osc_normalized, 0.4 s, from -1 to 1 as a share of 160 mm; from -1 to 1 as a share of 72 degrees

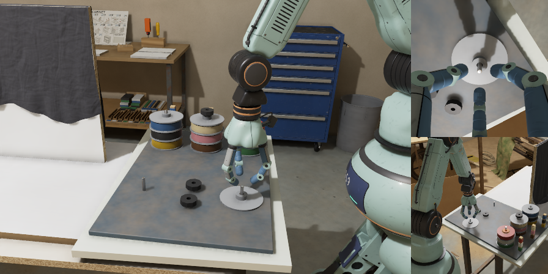R 371 96 128, 0 0 -100, -27 96 0, 35, tips 0 -26 146, 22 13 146, -22 13 146. Base. Camera 411 840 554, 6 -91 -41, -100 -7 2

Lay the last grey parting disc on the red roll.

[-0.001, 0.001, -0.020, 0.000, 0.000, 0.000, 0.48, 0.000, 0.000, 0.000, 0.000, 0.000, 0.000, 0.000, 0.000, 0.000, 0.000, 0.000, 0.000]
